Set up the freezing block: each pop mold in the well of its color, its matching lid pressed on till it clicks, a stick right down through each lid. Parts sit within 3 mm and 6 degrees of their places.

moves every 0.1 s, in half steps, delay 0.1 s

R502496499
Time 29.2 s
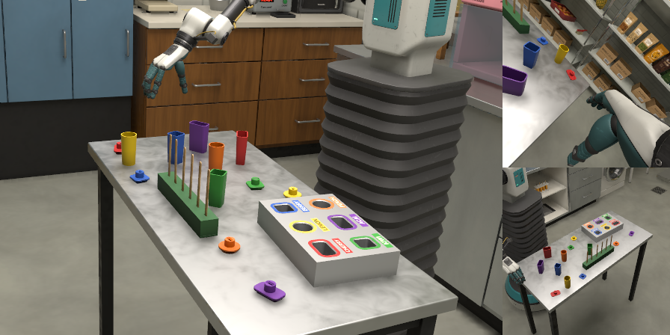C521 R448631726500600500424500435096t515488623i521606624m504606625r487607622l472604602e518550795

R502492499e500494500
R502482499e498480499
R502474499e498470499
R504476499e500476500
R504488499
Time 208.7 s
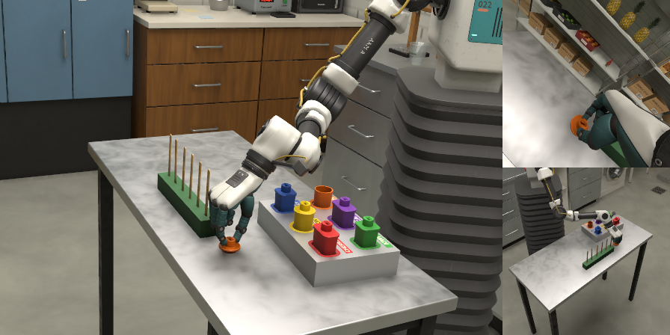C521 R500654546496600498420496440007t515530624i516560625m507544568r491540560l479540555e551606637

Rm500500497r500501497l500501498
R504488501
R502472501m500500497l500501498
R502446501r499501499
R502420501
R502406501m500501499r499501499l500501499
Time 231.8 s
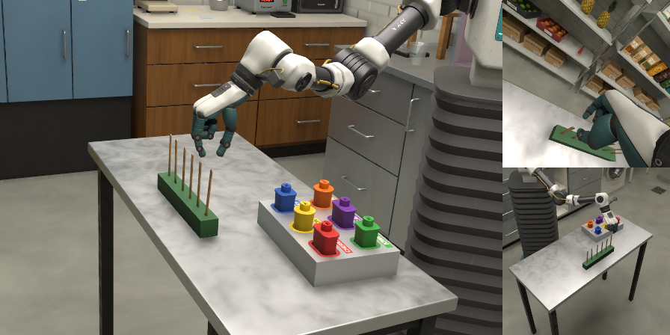C521 R488615562497600499406497467011t515529624i516565626m506544574r490540566l479539559e565586630

R503518503
hold
R504498501
hold
hold
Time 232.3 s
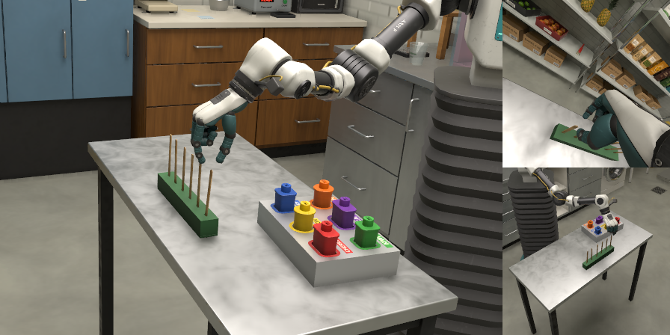C521 R488618562497600499405497468011t515529624i516565626m506544574r490540566l479539559e566586630

hold
R506514502500498500500i499500500
R508532500t500501500i499499500
R508542500t500505499i500495499m500500499r500500499
R504534501t500501500i500499500m499500500r499500500
R503520503t501504499i501496499r500500499
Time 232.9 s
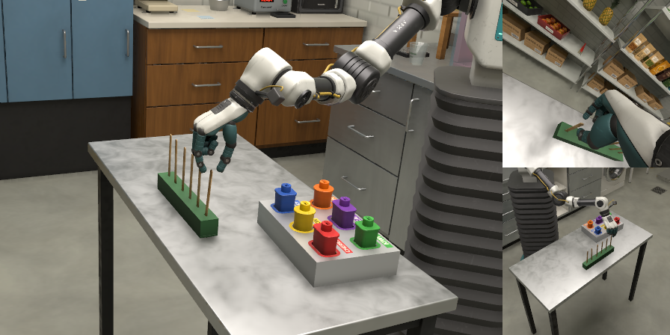C521 R489624562498600499406497467008t515530624i515564625m506544574r490540566l479539559e567588630

R504506501t500498500i500501500m500500501r500500501
Rt500503499i500496499m501500500r500500499
Rt500502501i500498501r500500501
Ri500497501r499500500
Rt500502501i501497501m499500500r500500501
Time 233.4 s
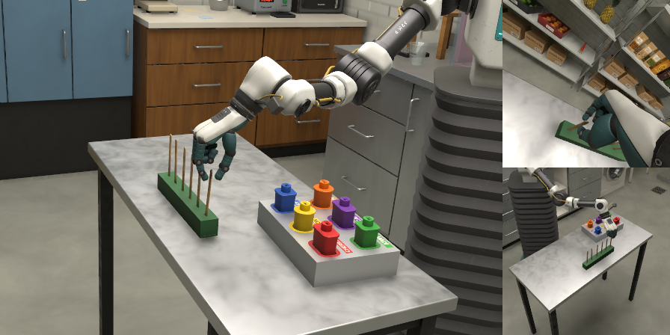C521 R489627562498600499406497467004t515533624i516560625m507544574r490540566l479539559e568589630

Rt500505500i501494500
Rt500505500i501494500
Rt499505500i500494499
Rt499505500r500500499
Rt500501499
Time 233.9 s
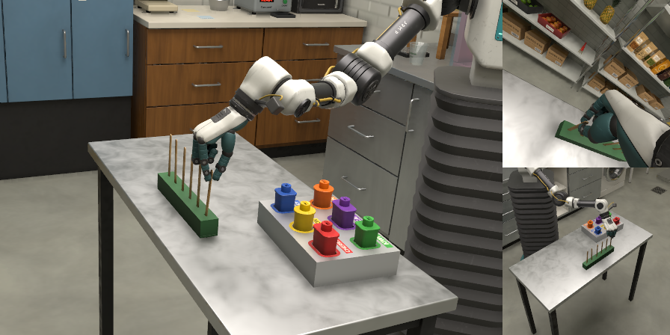C521 R489627562497600499406497467000t515539625i516554626m506544574r490540567l479539559e568589630

Rt501505498i501493498m500500499l500500499
Rt501509496i502488496m501500497r500500497l500500497
Ri502489496l501500497
Rm500500497r500500497
R503494503t501504499i501495498m500500499r500500499
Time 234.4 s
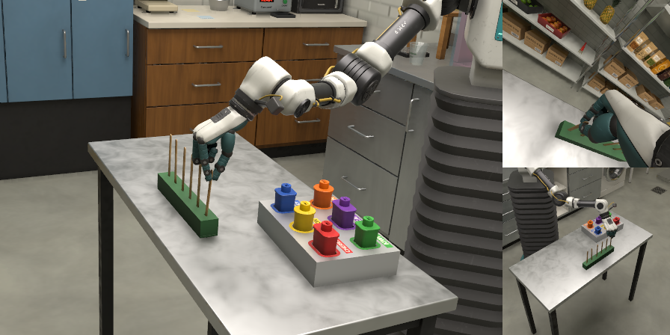C521 R489627562497600499406497467000t515540624i517552626m506544570r490540563l479539556e568589630

Rt500500501i500501500m500500502r500500502l499500501
Rt500498500i500502500m500500502r500500502
Rt500496500i499504500
Rt500493500i499508500m500500501r500500501l500500501
Rt500495500l501500502
Ri499504500m500500502r500500501
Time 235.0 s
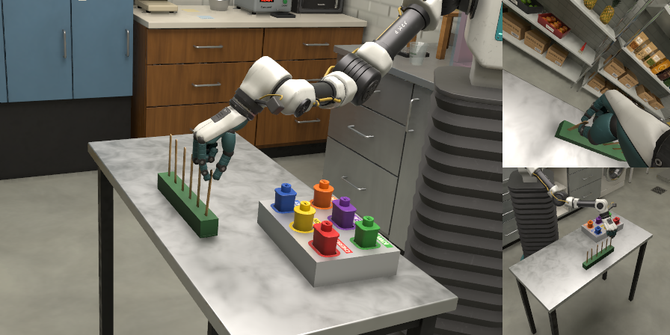C521 R489627562498600499406497467002t515534624i516559626m506544573r490540565l478539558e568589630

hold
Ri500499500
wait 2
Rt500504500i501494500
Ri501494500
Rt500504500i501493499
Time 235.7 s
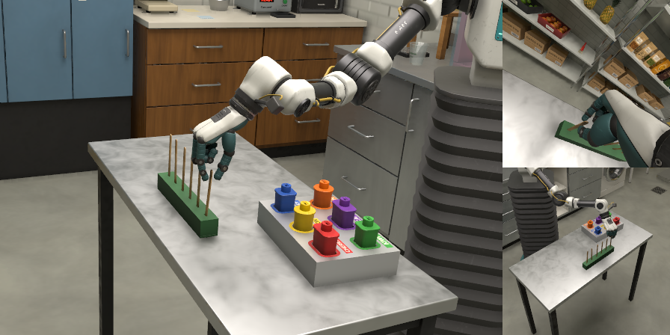C521 R489627562498600499406497467001t515535624i516558626m506544574r490540566l479539559e568589630

Rt500504500i501494499
Rt500504500
Rt500504500i499500500
Rt500501499i500498499
Rt500505498i501493498m500500499r500500499l500500499
Rt501508497i502489496m500500497r500500497l500500497
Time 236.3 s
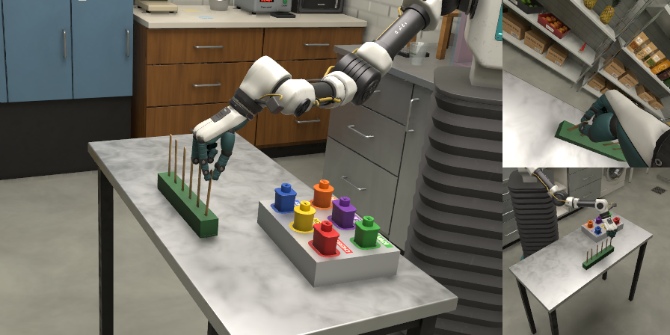C521 R489627562497600499406497467000t515539624i516554626m506544574r490540566l479539559e568589630

Rl501500497
Rm500500497r500500497
R503492503m500500497r500500497l501501498
R503478503t501508497m500500497l500500498
R504460501m500500497r500500497l500500498
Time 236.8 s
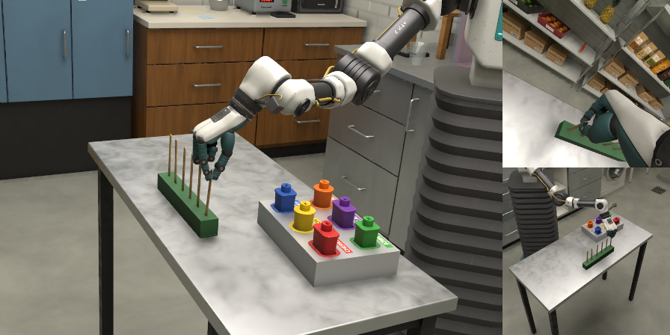C521 R489626562498600499406498467000t515540624i517552625m506544569r491540561l479540555e567588631

R504440501m500500497l500500498
R508432500m500500497r500501497l500501498
R526428495
R552430485501502498500m500500497l500501499
R579444478501504498500r499501499l500501499
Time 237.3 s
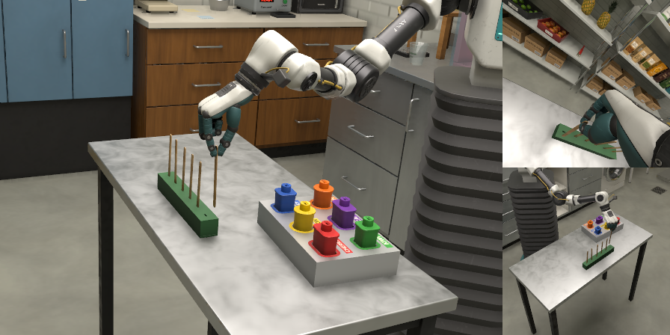C521 R494611561498600499405498468000t515540624i517552625m506544565r491541557l479541552e567587629

R595456472501504498500
R602468470501504498500
R600470470499504498500m500501499r500501499
R600472470499504498500
R602470470
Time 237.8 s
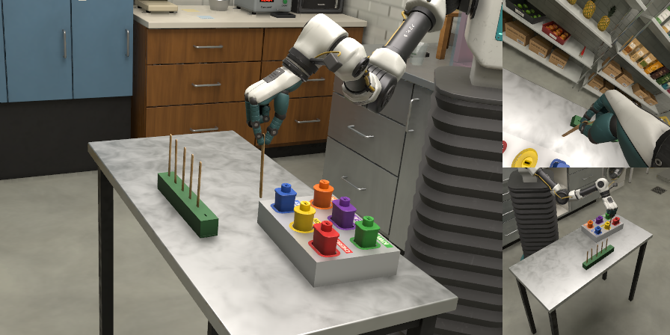C521 R516603553499600498404498471000t515540624i517552625m506545563r490542556l478541551e576591623

R602470470499504498500
R601472472
R599472471501504498500
R600470470501504498500
R600472470
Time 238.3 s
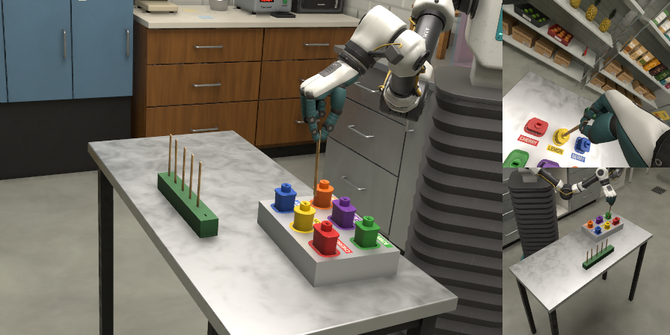C521 R543595544500600498403500475000t515540624i517552625m506545563r490542556l478541551e597592611

R602476470499502498500
R597490473499504498500
R583506477
R554520486
R524524494
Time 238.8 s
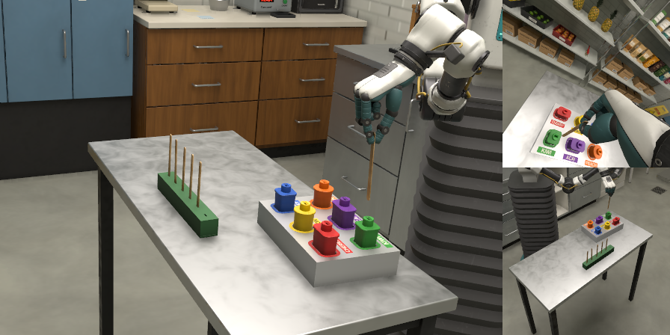C521 R564594538501600497403501477000t515540624i517552625m506545563r490542556l478541551e613591606

R506518500
R502508501
hold
hold
R503496503498502499500
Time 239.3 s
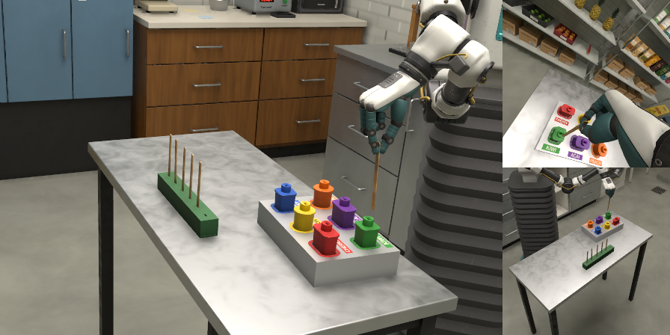C521 R565598537502600497403501477000t515540624i517552625m506545563r490542556l478541551e615592607

R503496503
R503496503500500500500
hold
R502496501
R504500501499500502500
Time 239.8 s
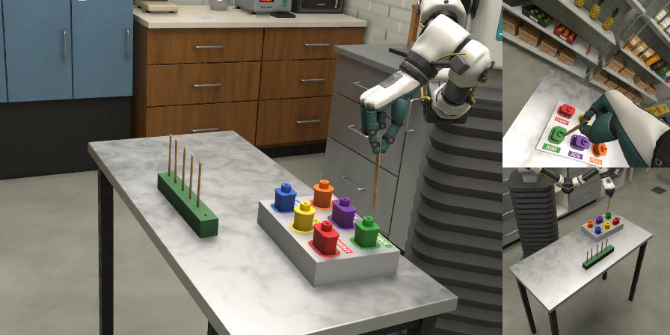C521 R566598538502600497403501477000t515540624i517552625m506545563r490542556l478541551e615592607

R506506502496502507500
R507512504493504510500t502508498r500501499
R507514504493504510500
R506514502495502509500
R504514501
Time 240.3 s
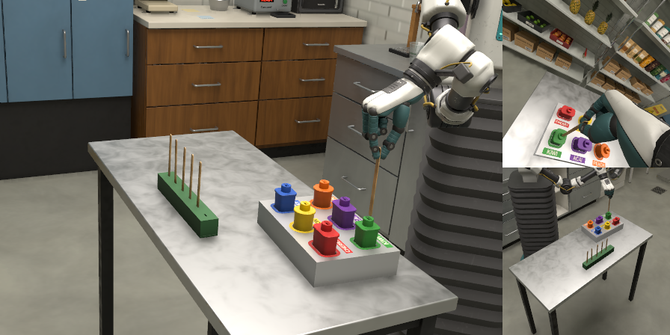C521 R566601538495600493402494480000t515540624i517552625m506545563r490543556l478541551e618595609

R502514501
R501512502
R501510502
R504508501
hold
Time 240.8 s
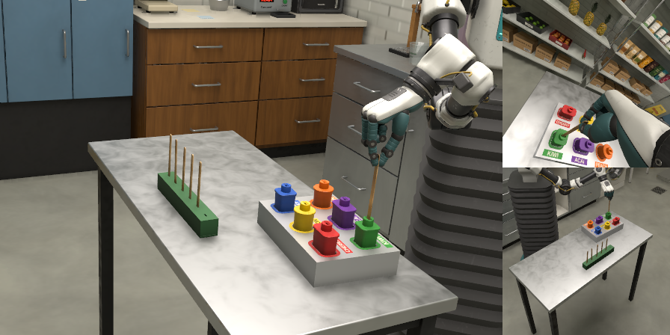C521 R566604537494600492402492480000t515540624i517552625m506545563r490543556l478541551e619597611

R504502501
hold
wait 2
R501518502
R502538501
R502560501
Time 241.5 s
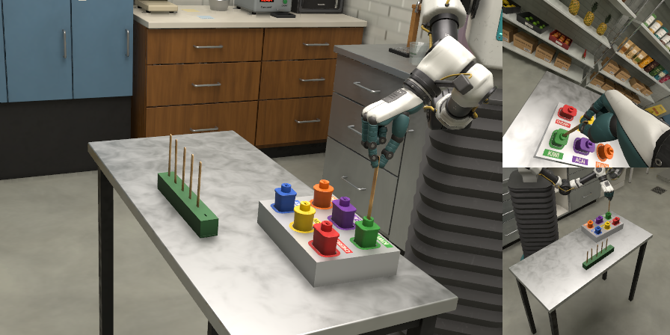C521 R566606537494599492402492480000t515540624i517552625m506545563r490543556l478541551e619598612

R502572501500498500500
R503576503
R503566503
R503546503
R501528502
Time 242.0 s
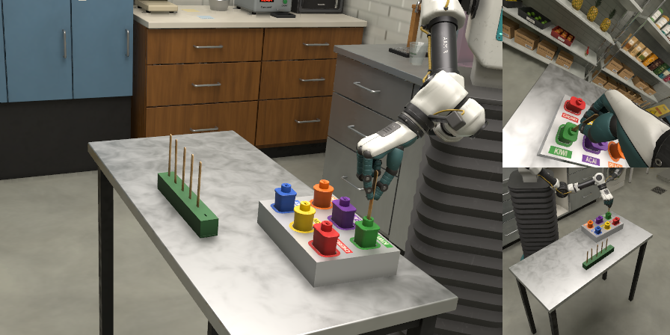C521 R566623537494600492403492479000t515540624i517552625m506545563r490543556l478541551e620603617

R501510502
hold
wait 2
R504498501t501504499i500496499
Rt500499500i500499500
Rt500498500i500502500
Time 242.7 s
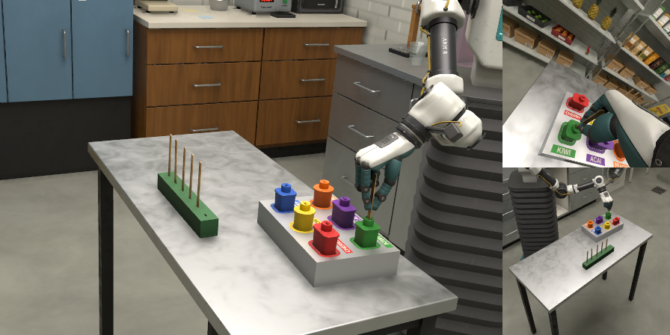C521 R566627537494600492403492479000t515539624i516553626m506545562r490543556l478541551e620604619

Rt500496500i500504500
Rt500494500i499508500m500500502r500499502l500499502
Rm500497504r500498506l500499504
Rm500500505r500499504l500499503
Rm500498506l501499505
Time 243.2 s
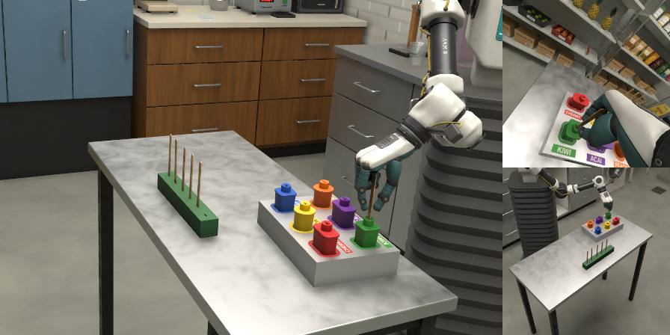C521 R566627537494600492403492479004t515532624i516560626m507543566r490541560l478540555e620604619

R502490501m500500507r500498503
R502480501r500498504l501499504
R502464501m500501503l500500502
R501450502r500500502l500500501
R501446502
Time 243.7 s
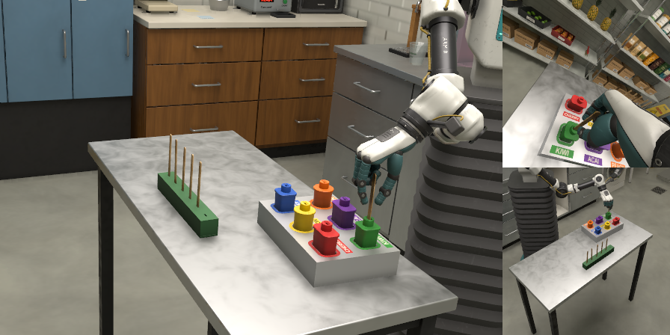C521 R566621537494600492403492479005t515532624i516561626m507543573r490539564l479539559e620602617

R504454501r500501501
R504466501m500500501r500501501
hold
R501490502
hold
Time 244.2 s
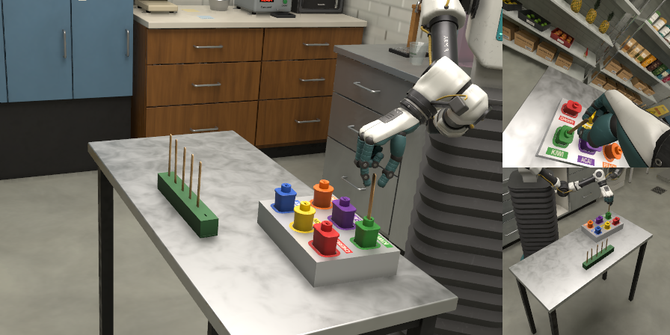C521 R566614537494600492403492479005t515532624i516561626m507543574r490540566l479539559e620601615

hold
hold
Rt500505500i500495500
hold
Rt500505500i501494500
Rt500505500i501494500
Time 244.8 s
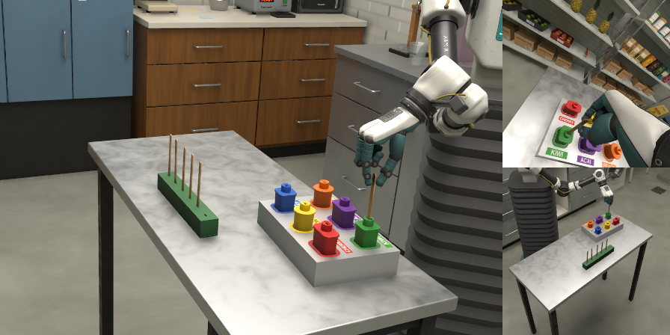C521 R566614537494600492403492479000t515537624i516556626m507543574r490540566l479539559e620601615

Rt500505500i501494500
Rt500505500
Rt501504498i501495498
Rt501509496i501489496m500500497r500500498l500500498
Rt501513494i502484494r500500497
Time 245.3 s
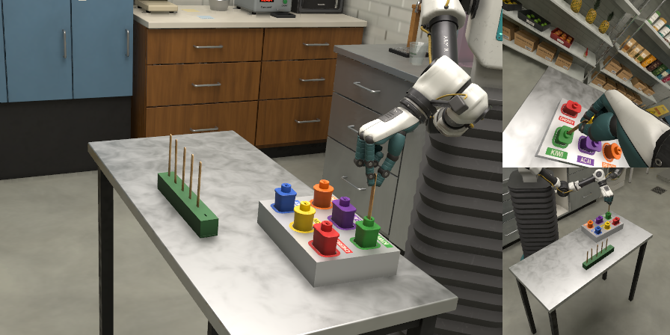C521 R566614537494600492403492479000t515540624i516552626m507543574r490540565l479539559e620601615

Rt502514495m500500497l501500497
R504496501t502514495m500500497r500500497
Rm500500497r500500497l501501498
Rm500500497l500500498
Rm500500497r500500497l500500498
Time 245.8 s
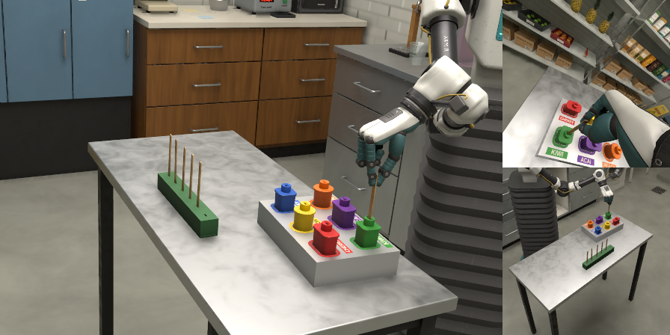C521 R566614537494600492403492479000t515540624i516551626m507544569r491540561l479540555e620601615

hold
Rm500500497r499501497l500501498
R501506502
R501524502500502500500
R501544502m500501498r500501499l500501498
R501562502500502500500
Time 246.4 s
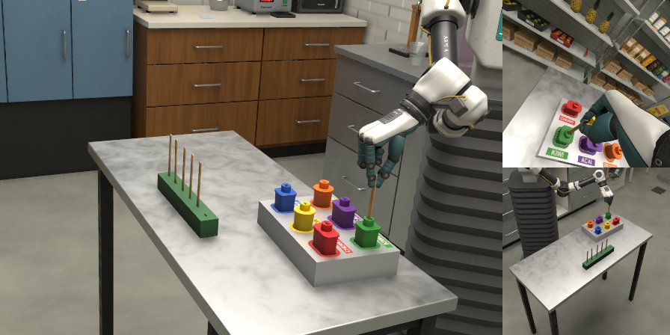C521 R566617537494599492402492480000t515540624i517551626m507544564r490541557l478541552e620601616

R503560503
R503546503r500502499
R503528503
hold
hold
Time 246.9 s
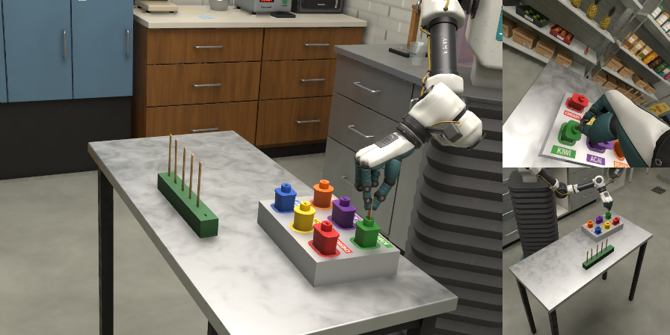C521 R566627537493599492402492480000t515540624i517551626m507545563r490543556l478541551e620604619

Rt502510496i502490496
Rt501503499i501496499
Rt500499500i500501500
Rt500496500i500503500
Rt500495500i499504499
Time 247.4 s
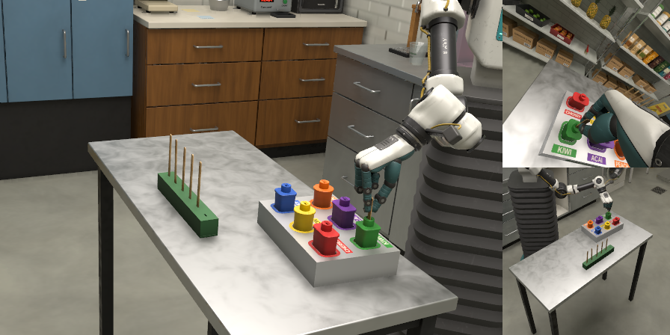C521 R566628538494599492402492480000t515537624i517552626m507545563r490543556l478541551e620604619

Rt500493500i498511499m500499505r500498504l500500503
Rt500495501m500498507l500499503
Rt500499500i499506500m500499507r500498506l501498506
Ri500501501m499501504l500499503
Rm499501503r500500504l500500502
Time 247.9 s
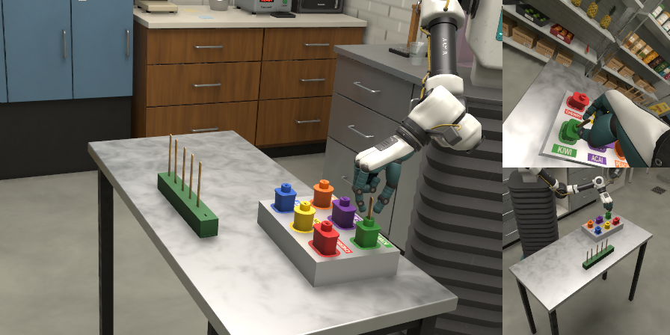C521 R566628538494599492402492480005t515532624i515562625m507543570r490541561l478540556e620604619

Rr500500502l500500502
Rm500500502r500500502
Rm500500502r500500502
Rl501500501
R502486501t500496501i499503500
R502470501l500500501
R497450503t500496500i499503500
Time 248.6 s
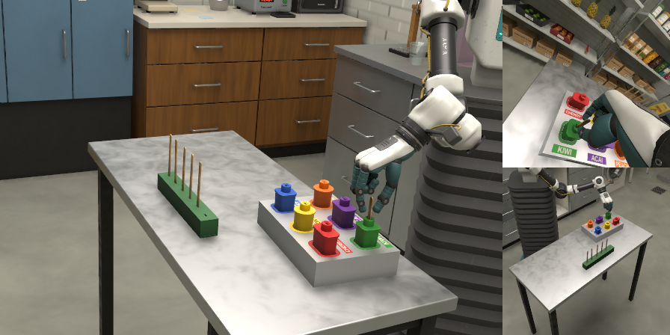C521 R566627538494599492402492480007t515531625i515563626m506544574r490541566l479540559e620603618

R485434508502500501500i500502500
R462436518502498499500
R431452531502496499500
R410474541502496499500
R401484543502496499500
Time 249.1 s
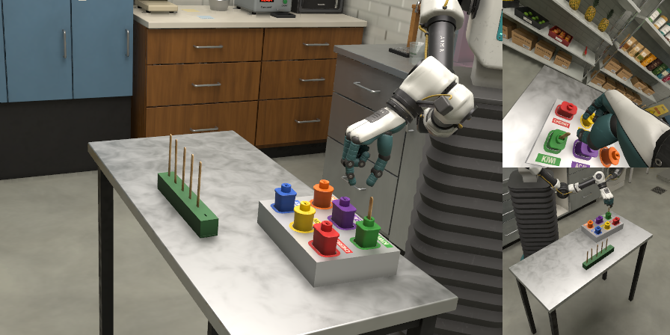C521 R555614542495600493403493478011t514528624i515565626m506544574r490541566l478540559e609602618

R403490544502496499500
R403490544502496501500
R403490544502496501500
R403490542502496501500
R403490544502496501500
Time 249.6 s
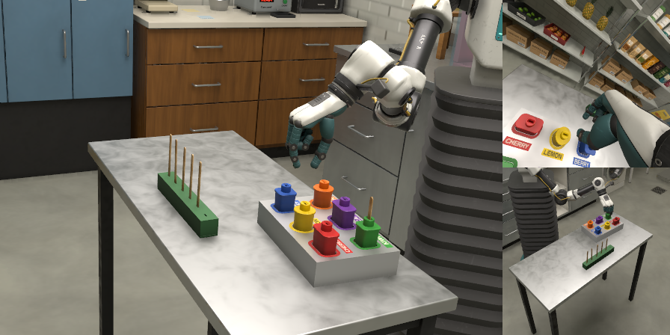C521 R529612553496600495403495475011t514528624i515565626m506544574r490541566l478540559e586600627

R403490544502496499500
R403490544502496499500
R401490541502496501500
R403490542502496501500
R403492542502496501500
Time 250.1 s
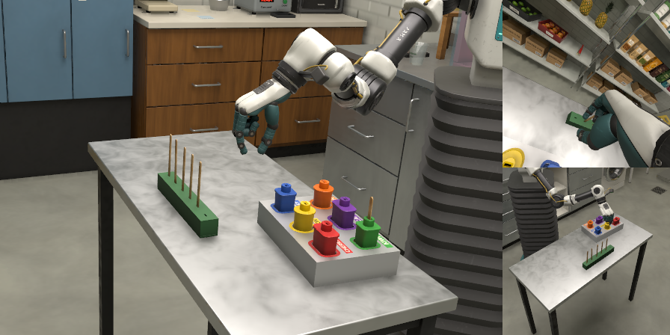C521 R506611563497600497404496471011t514528624i515565626m506544574r490541566l478540559e571595635

R408500541502496501500
R417516539502496501500
R438526530
R467528516
R490522506499498502500
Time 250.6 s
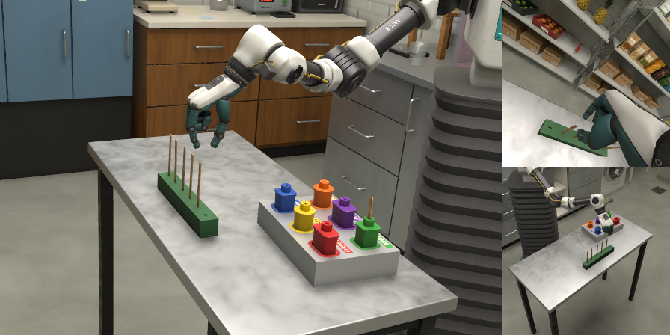C521 R483614572498600499405498468011t514528624i515565626m506544574r490541566l478540559e560586639

R501512502
hold
hold
hold
hold
R506506500
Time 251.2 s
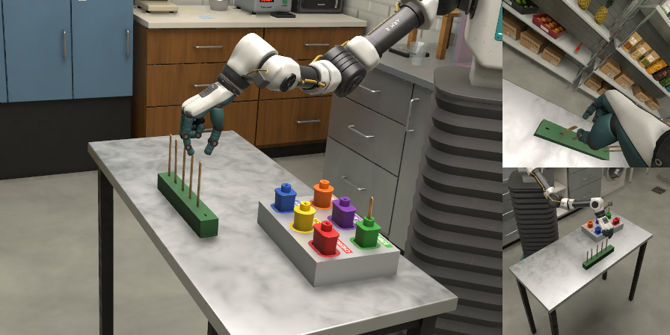C521 R481618573497600499406497467011t514528624i515565626m506544574r490541566l478540559e560587640

R508518500
R508530500502502501500
R506534500t501501500i500499500
R506530500t501505499i501494499m500500499
R503520503t500503500i500498500m500499500
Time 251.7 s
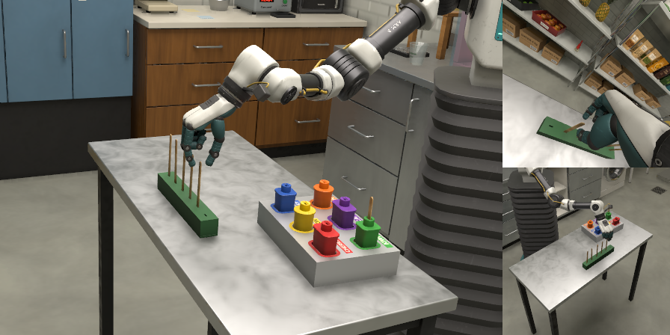C521 R482626572497600500405497468008t515530624i516563625m506544574r490541566l478540559e563589639

R503510503t500504499i500496499m500500499
Rt500498500i500501500m500500501
Rt500499500i500501500
Rt500502501i500497501
hold
Rt500504500i500495500
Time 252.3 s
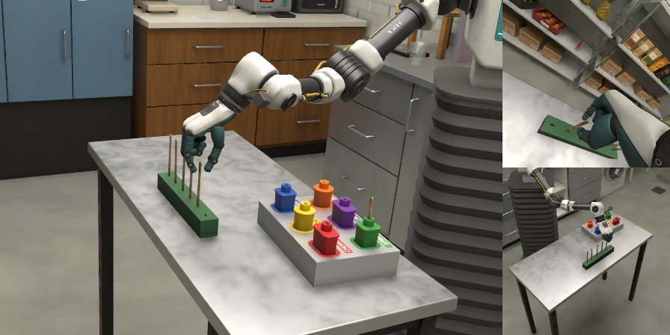C521 R482627572497600500405497468004t515532624i516560626m506544575r490541566l478540559e563589639

Rt500505500i501493500
Rt500505500i501494500
Rt500504500i501495499
Rt500505500i500497499
Rt500503499i500495499m500500499
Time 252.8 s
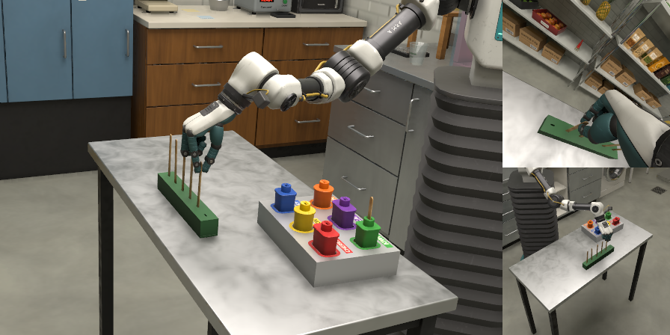C521 R483627572497600500405497468000t515538625i517553626m506544575r490541566l478540559e563589639

Rt500507497i501491497m500500497r500500498l501500499
Rt501508497i502488496r500500497l501500497
Rt501510497i501491497m500500497
Ri501493498m500500497r500500497l501500498
R503484503m500500497r500500497l500500498
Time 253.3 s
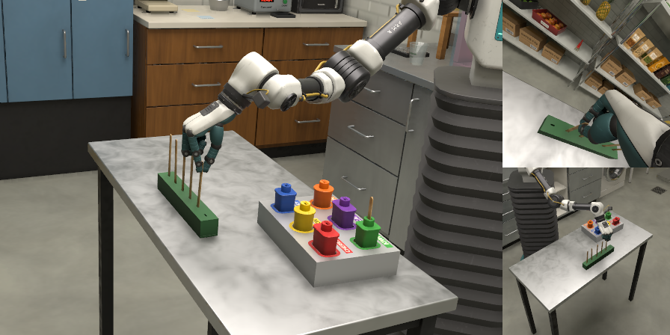C521 R482627572497600500405497468000t515538625i517550625m506544571r490541563l479540556e563589639

R503466503m500500497l500500498
R504446501m500500497r500500497l500500498
R504434501
R517428492m500500497r500501497l500501498
R542426474501502498500
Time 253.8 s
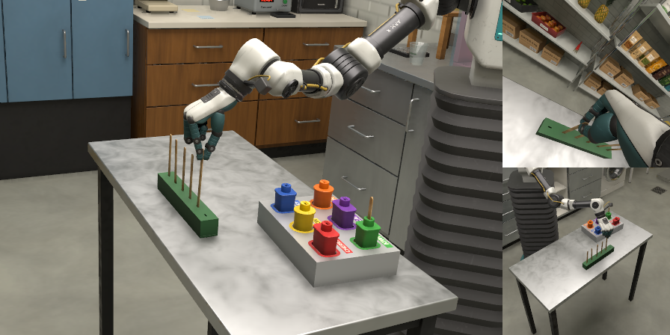C521 R483619572497600500405497468000t515538625i517550625m506544567r490540559l479540554e561587639

R568434457m500500497l500501498
R584450444500504500500m500501498r499501499
R591462440
R592468438498504499500
R591468440r500501499l500501499
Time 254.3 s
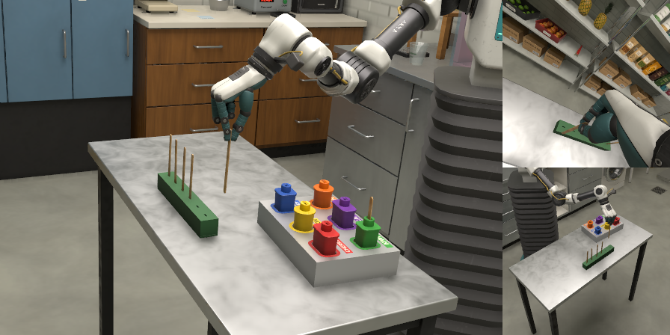C521 R501604560497600500405497470000t515538625i517550625m506545563r490542557l478541551e571588626

R591468440500502500500
R591468442500504500500
R591468440
R593468441500504500500
R594468439
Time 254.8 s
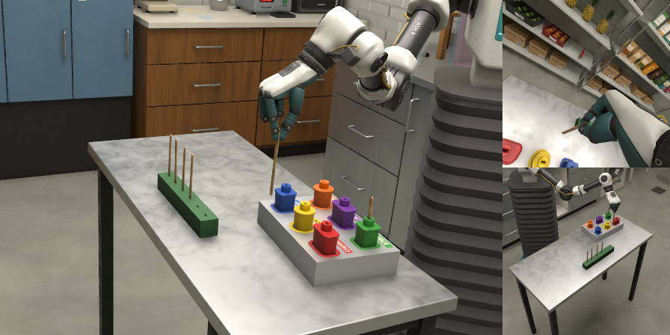C521 R524597544497600499404497473000t515538625i517550625m506545563r490543556l478542550e587586611

R589478442500504500500
R584492444
R568510459498502499500
R539524478
R514524495
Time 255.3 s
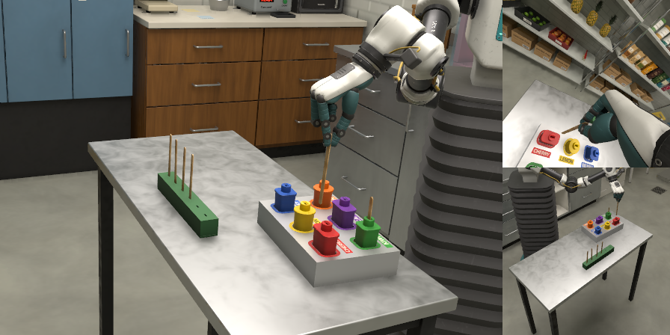C521 R544595530497600499403497476000t515538625i517550625m506545563r490543556l478542550e601583602

R502514501t502510496
hold
hold
hold
hold
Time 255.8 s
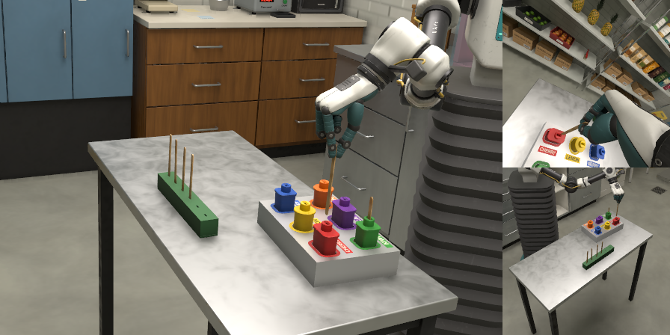C521 R544599529498600498403497476000t515538624i517550625m506545563r490543556l478542550e601583603

R503496503
hold
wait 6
R504508499
R506518500498500501500
R506522500
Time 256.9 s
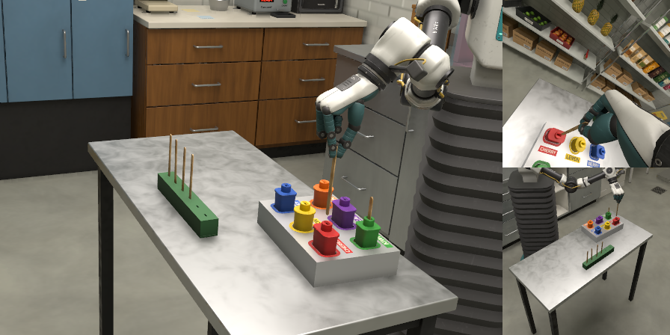C521 R544600529497600498403497476000t515538624i517550625m506545563r490543556l478542550e601584604

R504518501
R504516501
R504512501
R504508501
R502506501t502511497i501494498
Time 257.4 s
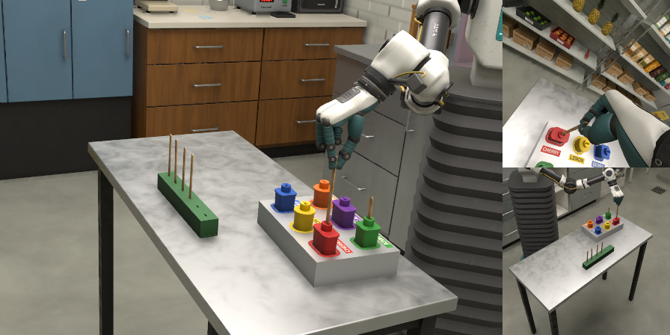C521 R545604529497600497403496476000t515538624i517550625m506545563r490543556l478542550e602586605

R502504501
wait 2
Rt502512496i501492497
R503500503t502515495i502489496
Rt502515494
hold
